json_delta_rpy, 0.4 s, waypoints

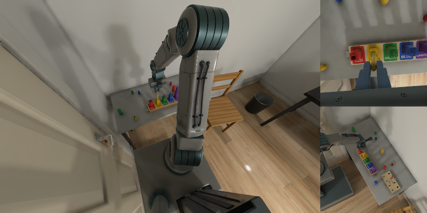R 515 -30 192, 12 0 -99, 7 -100 0, 11. Base. Head -19 55. Camera -9 127 775, 54 -18 -82, -32 -95 0

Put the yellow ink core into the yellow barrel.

{"arm": {"position": {"x": 0.0, "y": 0.0, "z": -52.8}, "grip": 0.08}}
